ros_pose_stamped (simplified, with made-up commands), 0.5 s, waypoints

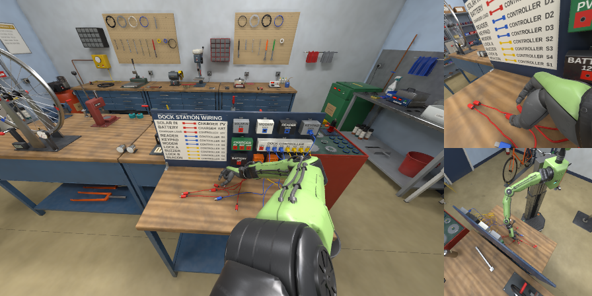R 387 -570 81, 45 55 -70, 76 -65 -3, 16, tips 15 25 125, 15 69 125, 6 43 74, -10 40 66. Base. Head -60 36. Camera 94 -76 724, 41 -70 -58, -86 -50 0
pose: {position: {x: 0.3866, y: -0.5702, z: 0.0814}, orientation: {x: -0.842, y: -0.378, z: -0.344, w: 0.173}}
gripper: {position: 0.0157}
thumb: {thumb_x: 0.0145, thumb_y: 0.0254, thumb_z: 0.1246}
index: {index_x: 0.0153, index_y: 0.0689, index_z: 0.1249}
middle: {middle_x: 0.0062, middle_y: 0.0432, middle_z: 0.0741}
ring: {ring_x: -0.0099, ring_y: 0.0404, ring_z: 0.0661}
base: {forward: 0.0000, left: 0.0000, turn_left: 0.000}
head: {pan: -1.044, tilt: 0.620}

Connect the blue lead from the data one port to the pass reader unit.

pose: {position: {x: 0.3262, y: -0.5615, z: 0.0465}, orientation: {x: -0.814, y: -0.400, z: -0.370, w: 0.200}}
gripper: {position: 0.0152}
thumb: {thumb_x: 0.0142, thumb_y: 0.0262, thumb_z: 0.1241}
index: {index_x: 0.0152, index_y: 0.0685, index_z: 0.1249}
middle: {middle_x: 0.0061, middle_y: 0.0434, middle_z: 0.0744}
ring: {ring_x: -0.0099, ring_y: 0.0406, ring_z: 0.0656}
base: {forward: 0.0001, left: 0.0000, turn_left: 0.000}
